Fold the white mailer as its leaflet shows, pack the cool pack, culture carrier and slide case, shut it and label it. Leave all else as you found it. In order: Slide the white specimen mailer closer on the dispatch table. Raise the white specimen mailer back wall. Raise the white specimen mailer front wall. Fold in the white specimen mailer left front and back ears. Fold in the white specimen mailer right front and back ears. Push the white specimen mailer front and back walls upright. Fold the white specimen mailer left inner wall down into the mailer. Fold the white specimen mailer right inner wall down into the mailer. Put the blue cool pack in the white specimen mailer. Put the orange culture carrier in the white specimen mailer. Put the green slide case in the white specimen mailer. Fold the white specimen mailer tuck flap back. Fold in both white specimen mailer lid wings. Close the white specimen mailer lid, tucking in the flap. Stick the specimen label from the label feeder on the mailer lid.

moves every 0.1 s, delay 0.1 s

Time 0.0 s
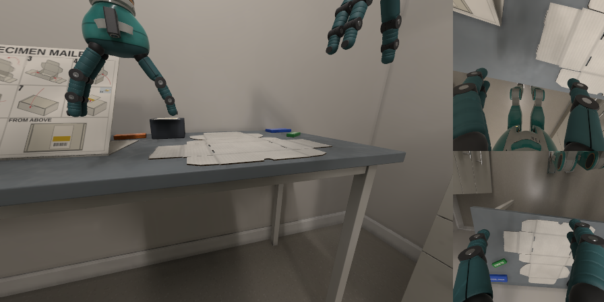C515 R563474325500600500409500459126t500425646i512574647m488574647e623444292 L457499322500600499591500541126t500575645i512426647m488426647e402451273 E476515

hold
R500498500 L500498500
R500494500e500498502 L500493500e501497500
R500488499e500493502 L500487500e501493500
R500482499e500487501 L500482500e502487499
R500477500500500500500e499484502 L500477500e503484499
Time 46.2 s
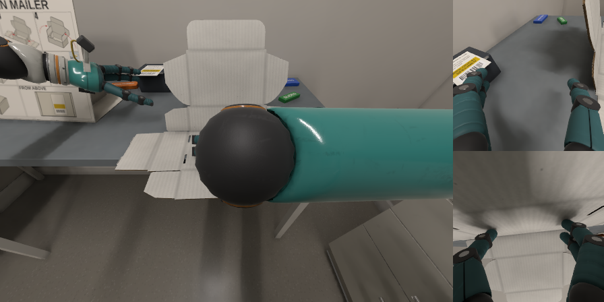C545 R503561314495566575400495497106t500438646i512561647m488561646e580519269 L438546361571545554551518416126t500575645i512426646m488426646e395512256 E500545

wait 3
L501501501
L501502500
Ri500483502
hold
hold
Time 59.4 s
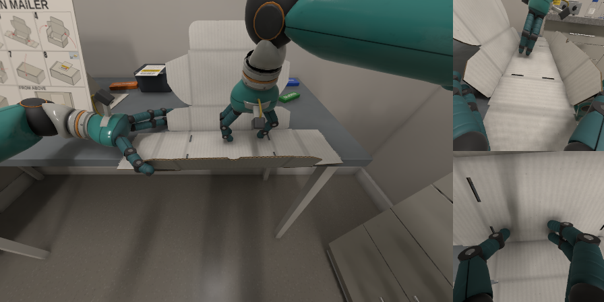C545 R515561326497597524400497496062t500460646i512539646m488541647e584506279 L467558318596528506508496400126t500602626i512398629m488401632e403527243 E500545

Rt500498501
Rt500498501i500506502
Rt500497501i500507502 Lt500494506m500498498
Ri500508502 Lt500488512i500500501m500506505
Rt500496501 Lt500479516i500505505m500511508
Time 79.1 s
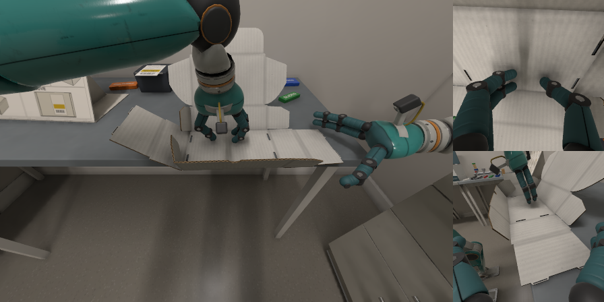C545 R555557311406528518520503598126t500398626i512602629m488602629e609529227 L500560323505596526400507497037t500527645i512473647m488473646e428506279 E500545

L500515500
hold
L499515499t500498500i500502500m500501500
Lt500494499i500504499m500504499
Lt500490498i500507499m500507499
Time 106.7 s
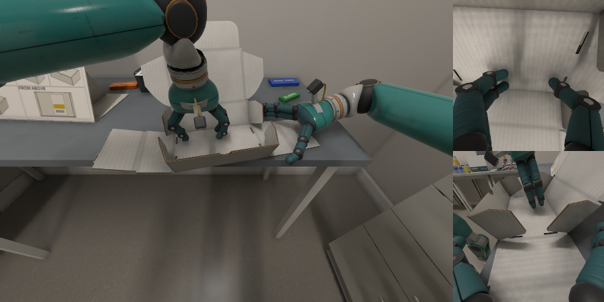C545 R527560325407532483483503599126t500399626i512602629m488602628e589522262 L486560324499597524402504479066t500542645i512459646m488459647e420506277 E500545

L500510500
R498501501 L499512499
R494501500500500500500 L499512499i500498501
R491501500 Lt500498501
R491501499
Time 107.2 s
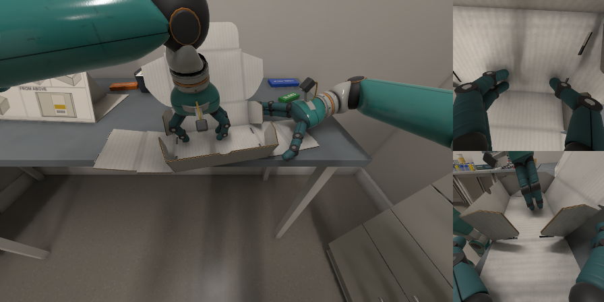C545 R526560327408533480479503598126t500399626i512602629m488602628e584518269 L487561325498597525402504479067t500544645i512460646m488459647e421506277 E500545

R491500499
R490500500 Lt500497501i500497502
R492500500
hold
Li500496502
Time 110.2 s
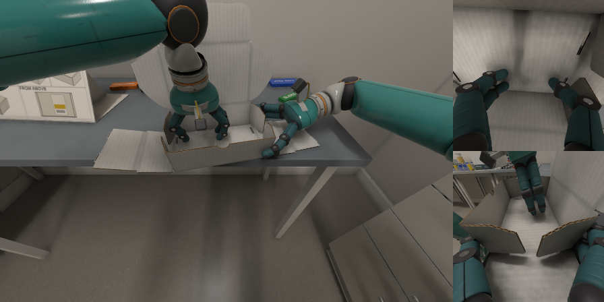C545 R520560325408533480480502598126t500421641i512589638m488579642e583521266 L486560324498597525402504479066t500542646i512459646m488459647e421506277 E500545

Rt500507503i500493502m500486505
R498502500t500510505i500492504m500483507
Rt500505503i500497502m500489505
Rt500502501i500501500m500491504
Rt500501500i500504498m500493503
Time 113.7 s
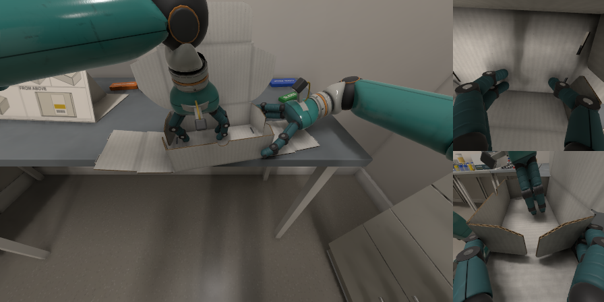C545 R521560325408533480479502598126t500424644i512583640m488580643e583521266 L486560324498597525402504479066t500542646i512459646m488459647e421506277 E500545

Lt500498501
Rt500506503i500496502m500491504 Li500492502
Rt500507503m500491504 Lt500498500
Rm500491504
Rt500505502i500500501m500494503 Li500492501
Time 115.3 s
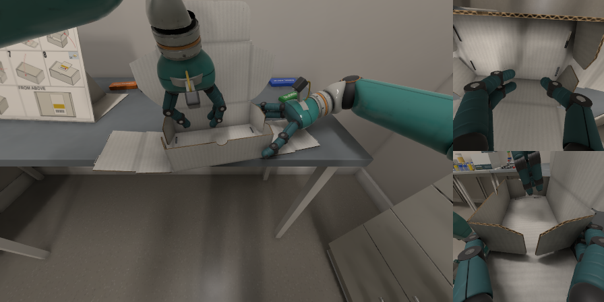C545 R521559325408533480479502598126t500420643i512586640m488580643e583521266 L485546322502597526402507479037t500527645i512472646m488474646e417501279 E500545

L454480478501500483500i500498501m500496501
Rm500499500 L448490477502500480500t500503501
L449502479502501478500
L452510482503502476500
L452513483503501475500
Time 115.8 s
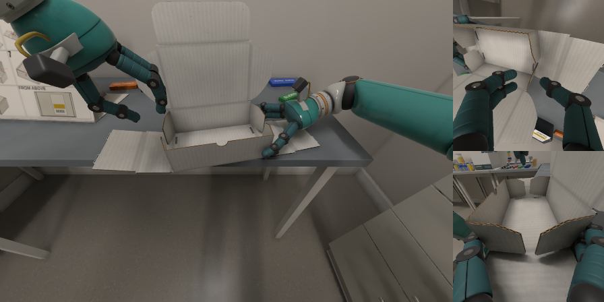C545 R521559325408533480479502598126t500420643i512586640m488580643e583521266 L463536310533590529410539481037t500527645i512473646m488474646e383500253 E500545

L452514483503501475500
L454520486503501475500
L456531489504500476500e503524442
Ri500499500 L464539491504500477500e519544456
L480539493503501481500
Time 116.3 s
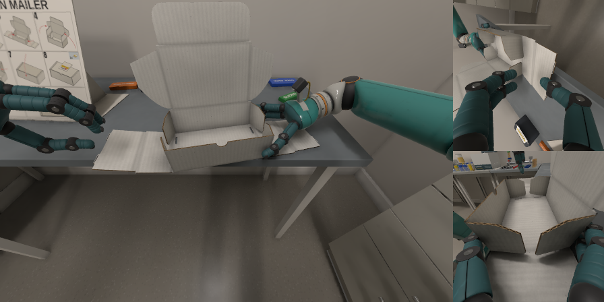C545 R521559325408533480479502598126t500420643i512586640m488580643e583521266 L438545302569563534437576487037t500528645i512473646m488474646e370500214 E500545

L496531497502501487500
Rt500503501i500498501m500498501 L507518500501501494500
Rt500504502i500497502m500497502 L512508502
Rt500505502i500496502m500496502 L513503503
Ri500496502 L514503502
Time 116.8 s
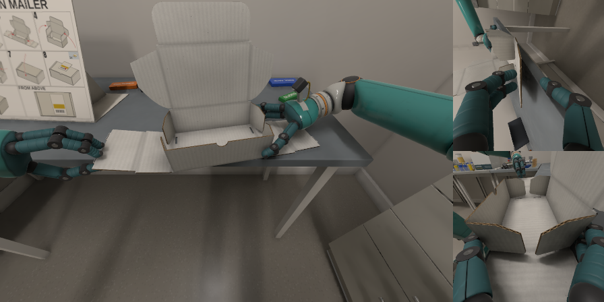C545 R521559325408533480479502598126t500421643i512585640m488580643e583521266 L435557301581546535454588490037t500528645i512473646m488474646e379515208 E500545

Rt500503501i500497501m500497501 L514504502
Rt500501501i500499501m500498501 L511503502
L506501501
Rm500499500
Rt500501500i500501500m500499500
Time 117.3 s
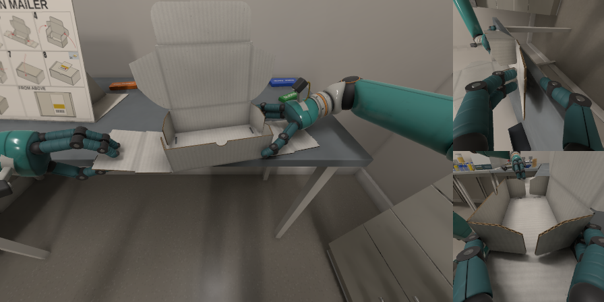C545 R521560325408533480479502598126t500421643i512583641m488580644e583521266 L441559302581546535454588490037t500528645i512473646m488474646e380517210 E500545

Ri500501499
Rt500500499
hold
Rt500501501 L499501500
Rt500504503i500497502m500497502
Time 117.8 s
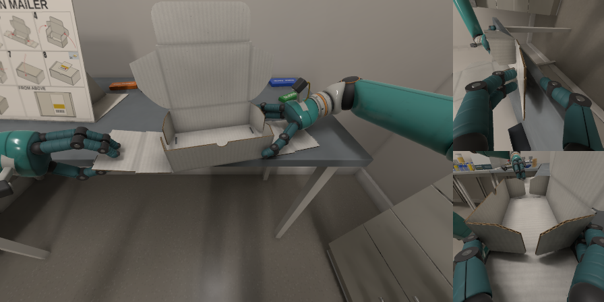C545 R521560325408533480479502598126t500421642i512585640m488580643e583521266 L441559302581546535454588490037t500528645i512473646m488474646e380517210 E500545

Rt500508504i500494503m500494503 L499500500
hold
Rt500504502i500497502m500496502
Rt500501501i500500501m500498501
Rt500499500i500502499m500499500 Lt500498500i500502500m500502500
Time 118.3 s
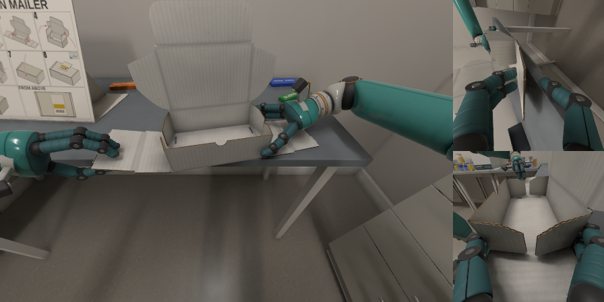C545 R521560325408533480479502598126t500423644i512581642m488579644e583521266 L441559302581546535454588490037t500528645i512473646m488474646e380516210 E500545

Rm500499500 L500499500t500495500i500504500m500504500
Ri500502499 L501497500i500504500m500504500
Rt500500499i500501499 L501496500500500499500t500495500i500504500m500504500
Rm500499500 L501495500t500495500i500504500m500504500
L501495501t500495500i500504500m500504500
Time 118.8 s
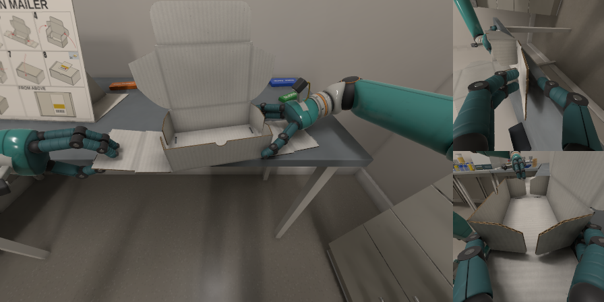C545 R521560325408533480479502598126t500421643i512584640m488580643e583521266 L441558302581546535454588490028t500523645i512477646m488477646e380516210 E500545

Rm500499501 L501495501t500495500i500504500m500504500
Rt500503502i500498501m500498502 L501497500501500499500t500495500i500504500m500504500
Rt500506503i500496502m500495502 Lt500495500i500504500m500504500
Rt500507504i500495503m500493503 L500500500t500495500i500504500m500504500
Rt500504502i500496502m500496502 Lt500495500i500504500m500504500
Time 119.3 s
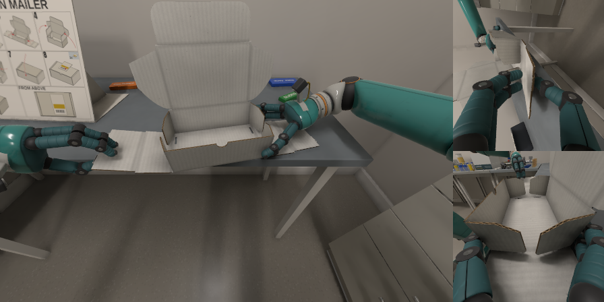C545 R521560325408533480479502598126t500421643i512584640m488580643e583521266 L442556302582545536455589490015t500515645i512483646m488483646e380516210 E500545

Rt500502501i500499501m500498501 Lt500495500i500504500m500504500
Rt500501500i500501500m500499501 Lt500495500i500504500m500504500
Rt500499500i500501499m500499500 Lt500495500i500504500m500504500
Ri500501499 Lt500496500i500504500m500504500
Ri500501499m500499500 Lt500499500i500505500m500504500
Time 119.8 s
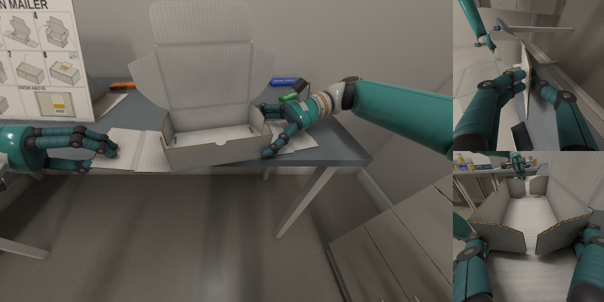C545 R521560325408533480479502598126t500422644i512583641m488580644e583521266 L442556302582545536455589491002t500508645i512488646m488489646e380516210 E500545

Rt500501500i500502499 Lt500499500i500501500m500501500
Rt500501500 Lt500495497i500503498m500502498
Lt500490495i500505497m500504497
Lt500489495i500507497m500506497
Rt500502501i500499501 Lt500491496
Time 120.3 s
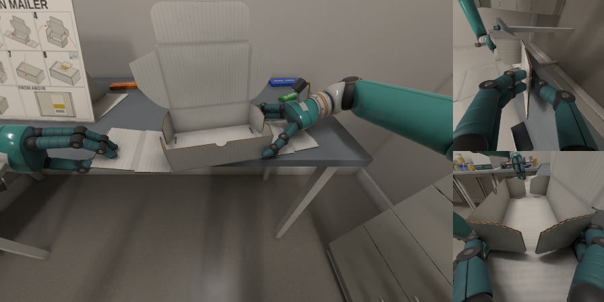C545 R521560325408533480479502598126t500420643i512585640m488580643e583521266 L442556302582545536456589490000t500507645i512490646m488490646e380516210 E500545

L501498500499500502500
Rm500498501 L503492501499499506500
L505487501498499510500
Rm500499501 L507486501498500511500e483474514
Rt500501500i500499500 L508486501498500511500e485475517
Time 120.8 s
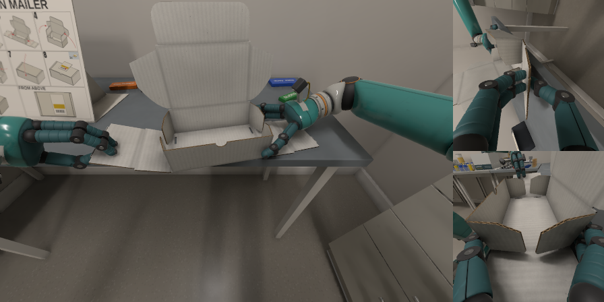C545 R521560325408533480479502598126t500421643i512585640m488580643e583521266 L443553303578552535448585489000t500506645i512490646m488490646e376511212 E500545

L508486502497500511500
L509487502497500511500
L510486502498501511500
Rt500503502i500497502m500496502 L511487502497500511500
Rt500505503i500496502 L511488502497500511500
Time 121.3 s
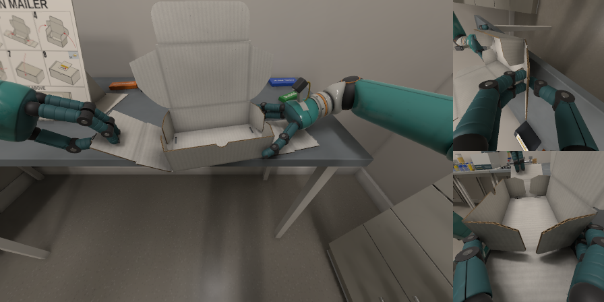C545 R521559325408533480480502598126t500420642i512585639m488581643e584521266 L447545304565569532432571485000t500506645i512490646m488490646e370499222 E500545

L512489502498500511500
Rt500503502i500498501m500498501 L512490503498500511500
Rt500502501 L513490503497500511500
Rt500501500i500500501m500499500 L514490503497500511500
Ri500501500 L513492502498500510500
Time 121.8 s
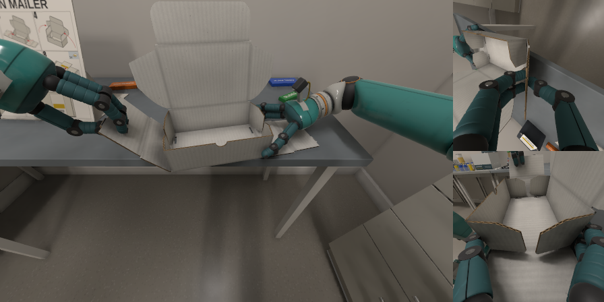C545 R521559325408533480479502598126t500421643i512584640m488580643e583521266 L453540305550581529419556482000t500506645i512490646m488490646e372496236 E500545

Rt500501500 L507496501499500506500
hold
L500500500
hold
hold
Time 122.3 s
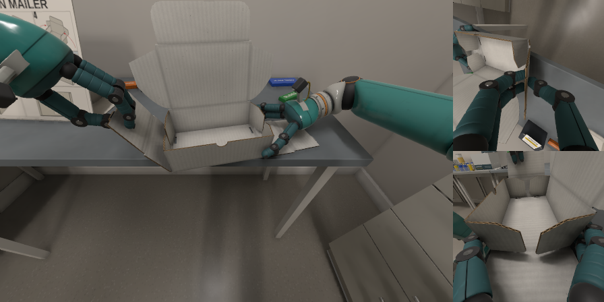C545 R521559325408533480479502598126t500420643i512586640m488580643e584521266 L456538306541587527413546481000t500506645i512490646m488490646e376496243 E500545

hold
L500499500
hold
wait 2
L506496501504503497500t500495498i500505498m500504499
L512492502508505494500t500499500i500501500m500501500
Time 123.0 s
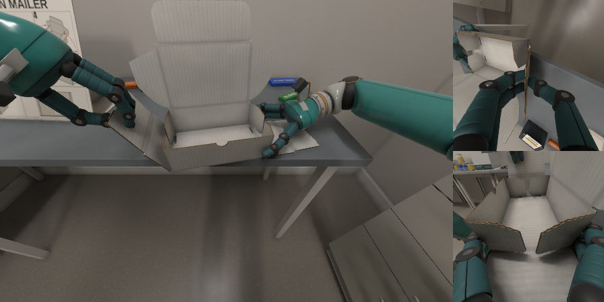C545 R521559325408533480479502598126t500420643i512586640m488580643e583521266 L457537306541587527413546481000t500506645i512490646m488490646e375496243 E500545

L515490501509506492500t500501500i500499500m500499500
L514490501509507492500t500503500i500498500m500498500
Ri500498501 L514492502507506491500t500504499i500497499m500496499
L514494503505505490500t500507500i500495500m500495500
L514495505504504490500t500513500i500491500m500491500
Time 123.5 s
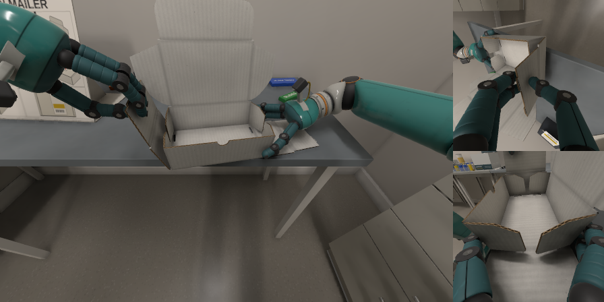C545 R521559325408533480479502598126t500420643i512586640m488580643e583521266 L464532307556576534420559498005t500509645i512487647m488488646e375498240 E500545

Rt500502501i500497501 L514496505503503490500t500514500i500494500m500494500
Rt500503501m500498501 L513499505502503490500t500511499m500497500
L513500506502503489500t500507499
Rt500504502i500497502m500496502 L512501507503503489500t500503500
Rt500506503i500495503m500494503 L512503507503503490500t500500501
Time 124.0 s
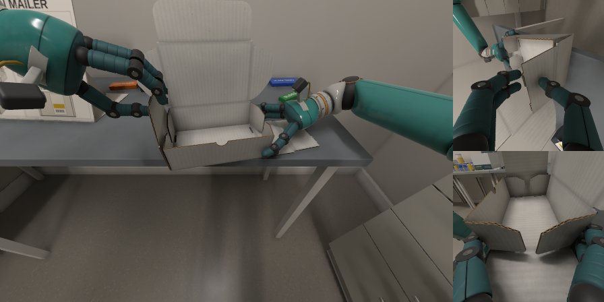C545 R521560325408533480480503598126t500421643i512584640m488580643e584521266 L472530310571562533433574507028t500526645i512480646m488481646e378504238 E500545

Rt500507503i500493503m500493503 L512505506502503490500
Rt500505503i500494503m500494503 L512506506502502491500t500497500
Rt500503501i500497501m500497501 L508504504501501495500t500496500
Rt500501501i500499500m500498501 Lt500495500
Rt500501500i500501500 Lt500496500
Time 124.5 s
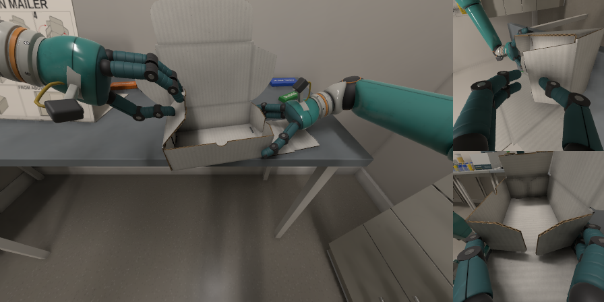C545 R521559325408533480480502598126t500422644i512582641m488580643e584521266 L477532313581549533445583512027t500525645i512480646m488481646e382511237 E500545

Rt500500501i500501500m500499501 Lt500497500
Rt500500501i500502499 L501501500t500498500m500499500
Rt500501500 L499505501499500502500
Rt500501500i500501499 L496510502499499506500
L493512502498498509500t500501501
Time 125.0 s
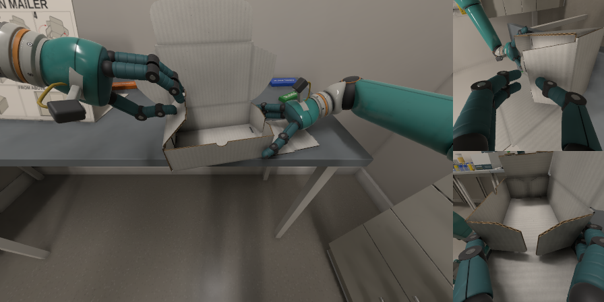C545 R521559325408533480479502598126t500420643i512584640m488581643e584521266 L477533313581550532445582512022t500519645i512480646m488480646e382511238 E500545

Ri500501500 L492511502498497510500t500503502
L493509501498497511500t500504502
L493508501498497511500t500506502
L493509501497496511500
L493509501498496510500t500506502
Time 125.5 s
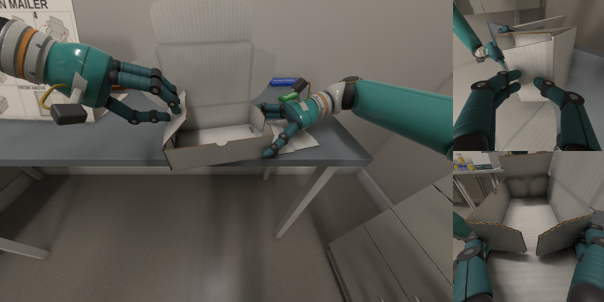C545 R521560325408533480479502598126t500421643i512586640m488581643e583521266 L473538314568565534430571506021t500518645i512480646m488480646e381507241 E500545

L493510501499498507500
L494512500499500502500t500501500
L497513500500502496500t500499499
L500512500502503491500t500498499i500502500
L501508500i500503500
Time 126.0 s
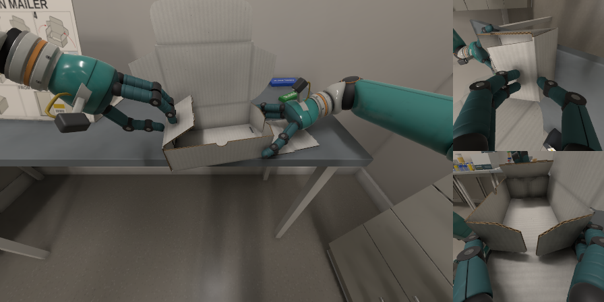C545 R521560325408533480479502598126t500421643i512586640m488581643e583521266 L470543314563570534425566503026t500522646i512478647m488480646e381507241 E500545

Li500504500
Li500505500
L501501500500500499500i500506499
hold
Li500506498
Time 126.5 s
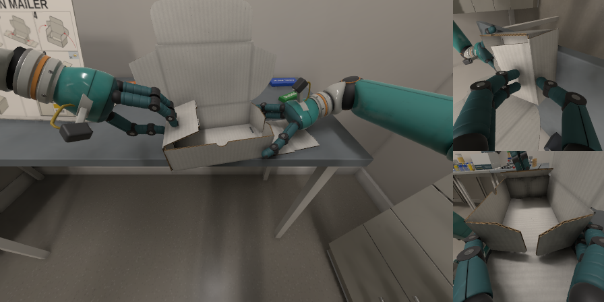C545 R521560325408533480479502598126t500421643i512586640m488581643e584521266 L470545314568566534429570505026t500522646i512478648m488480646e381508239 E500545

Li500507498
Ri500499500m500497501 Lt500504499i500502498m500496500
R499500500t500506503i500496502m500493503 L503501500500500501500t500507500i500498499m500494501
R498500500t500512504i500492503m500489504 L504501500t500507499i500497499m500494500
R497500499t500516505i500489504m500486505 L504501500t500504500i500496500
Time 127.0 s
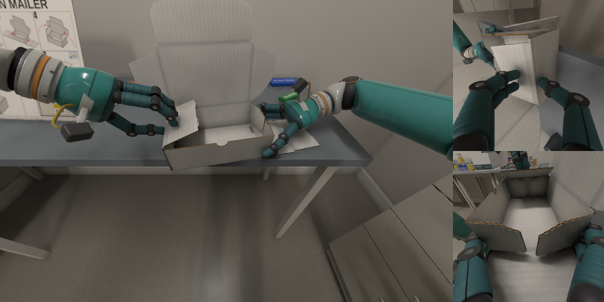C545 R521560325408533480479502598126t500421644i512584640m488580643e584521266 L471545314567566534429570505032t500526645i512479646m488476647e381508239 E500545

R496500499t500514505i500491504 L504501500500500501500t500501500i500496501
Rm500487505 L503501500i500496501
Rt500513505i500492504m500483506 L503502500i500498501
Rt500514505i500492504 Lt500496499i500502500m500503499
Rt500515505i500492504m500483507 Lt500495499i500504500m500504499
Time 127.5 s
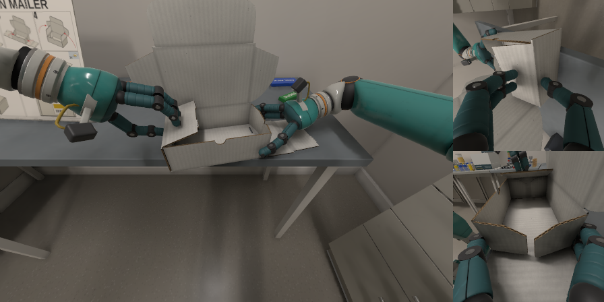C545 R520559325408533480479502598126t500427646i512577643m488577645e583521266 L471545314566567534428569505038t500529645i512475646m488473646e381508240 E500545

Rm500483506
hold
hold
Rt500507503i500496502m500491504 L504502501498498507500
Rt500501500i500501500m500501500 L506503501497496515500
